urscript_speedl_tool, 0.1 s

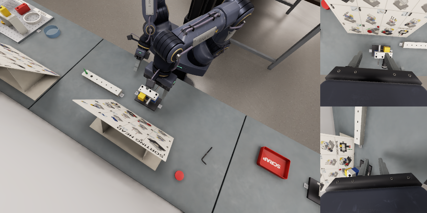R -78 714 539, -32 78 -54, 15 60 78, 28. L 29 536 294, -10 99 -11, -84 -2 54, 66. Base. Camera 1648, 8 92 39, 100 -9 0

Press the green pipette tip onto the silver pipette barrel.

speedl(in_tool([0.072, -0.023, 0.012, -0.36, -0.08, 0.05]), a=5) # right
rq_move(189) # right
speedl(in_tool([0.025, -0.074, -0.008, -0.04, 0.10, 0.04]), a=5) # left
rq_move(101) # left
set_base([0.000, 0.000, 0.00])
